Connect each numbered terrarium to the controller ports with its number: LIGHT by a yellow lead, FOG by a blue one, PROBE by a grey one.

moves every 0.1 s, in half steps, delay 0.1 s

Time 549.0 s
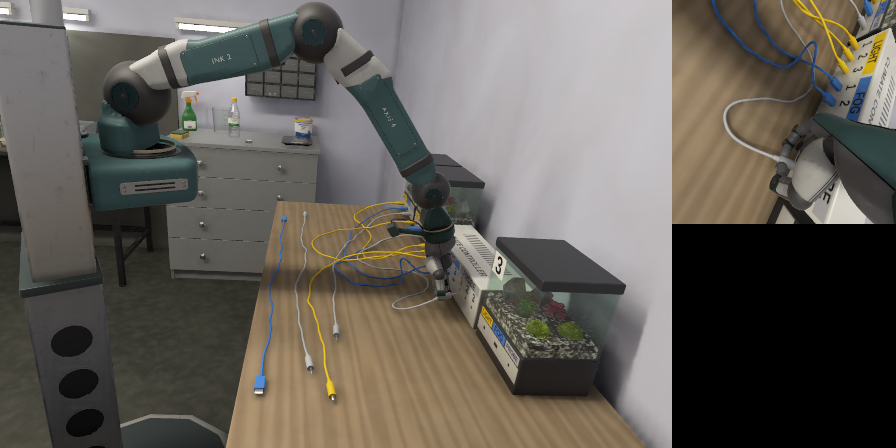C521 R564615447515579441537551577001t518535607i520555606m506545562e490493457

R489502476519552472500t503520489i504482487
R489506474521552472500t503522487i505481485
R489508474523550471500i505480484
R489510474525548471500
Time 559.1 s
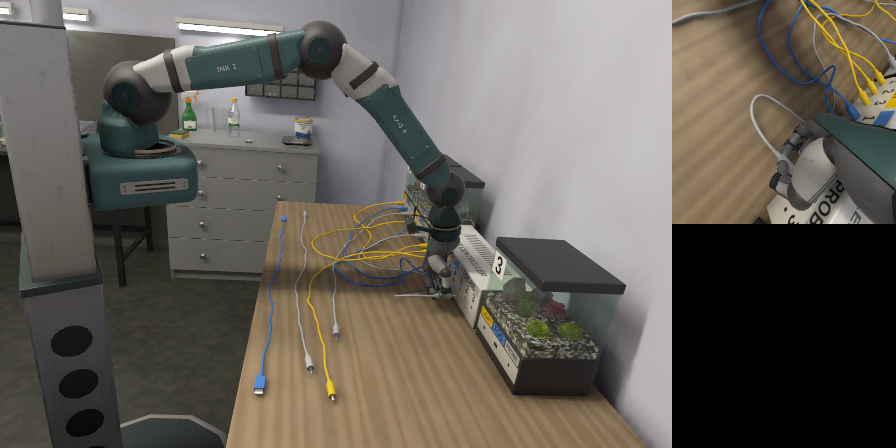C521 R566617452522578441495561579000t517536605i522556606m506546561e493500460

R500498500500500500500t502506497m500499501
hold
R500500500500500498500
R506502497500504488500
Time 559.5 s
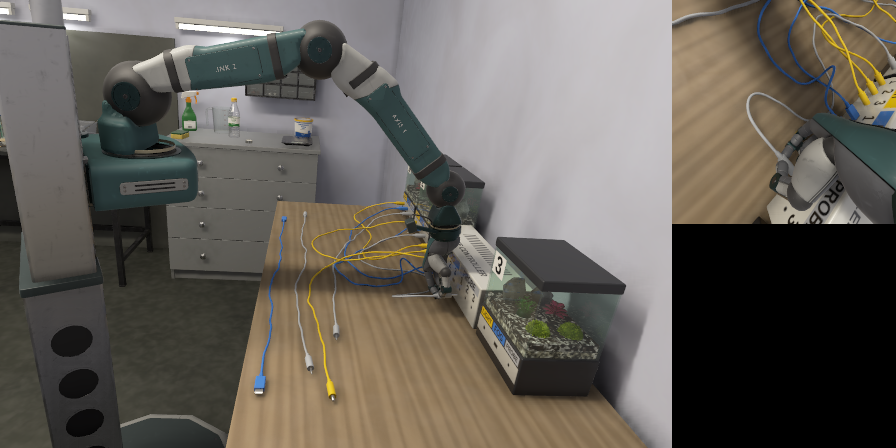C521 R566617452522578441495561579000t518536605i519557606m506545562e493500460

R513504493502506477500
R515502495501504484500
R514500499
R513500502
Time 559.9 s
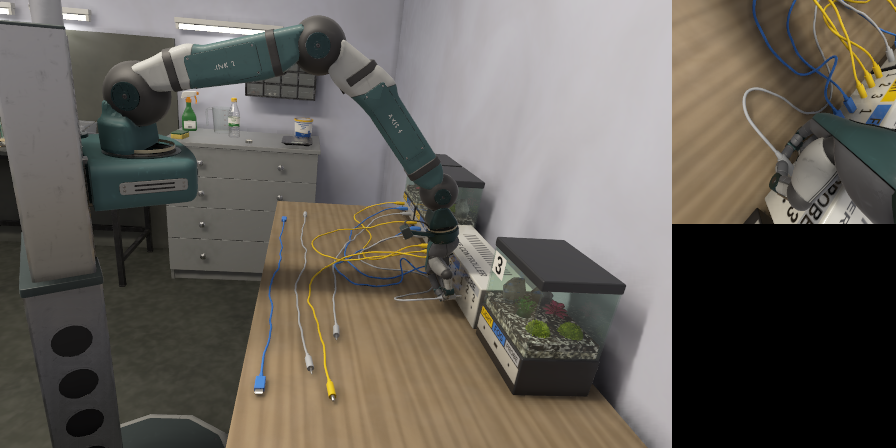C521 R568617451529575441504561579000t518536605i519557606m506545562e492498459

R510500500
R510500500
R510500500
R508500500
